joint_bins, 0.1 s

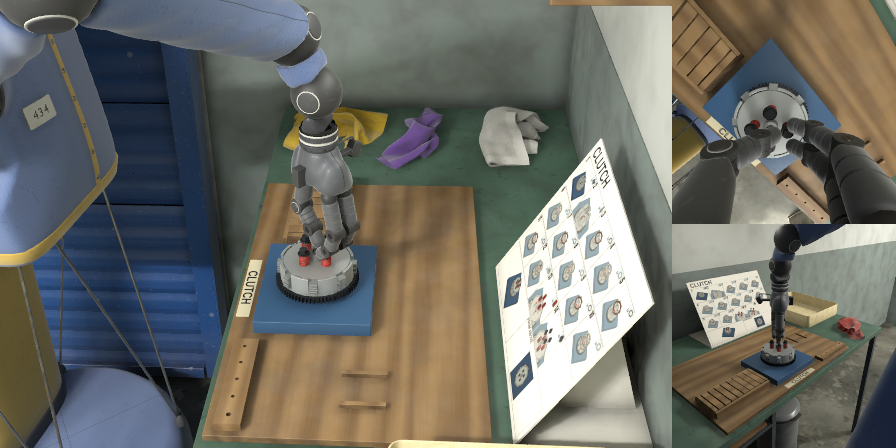R joints 131 26 -129 118 -57 23 -150, 673 -112 931, 1 0 -100, 83 -56 1, 6, tips 0 -15 177, 15 13 178, -15 14 178. Torso joints 553. Base. Camera 1049 -1318 1805, -23 80 -56, 96 26 -3

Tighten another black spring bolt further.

128 128 128 128 128 128 123 0 128 130 128 128 126 128 128 126 128 128 128 128 128
